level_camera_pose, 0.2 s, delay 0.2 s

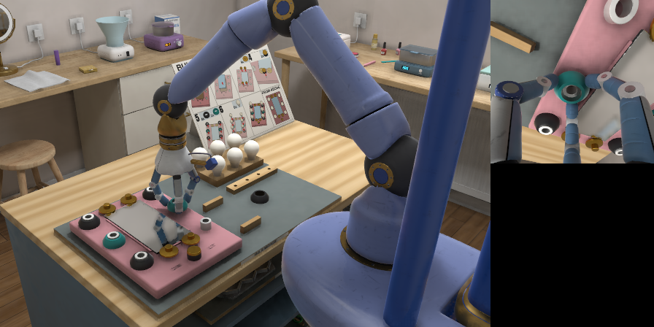R -155 632 1017, 0 100 -1, -72 0 -69, 39, tips 0 -28 146, 24 13 146, -24 14 145. Base. Camera 696, 0 46 89, 100 -1 0
R461658504500600499428500431039t500500500i500500500m500500500 B500500500

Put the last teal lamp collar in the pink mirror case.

R461660504500600499428500431025t500517493i482486490m518487491
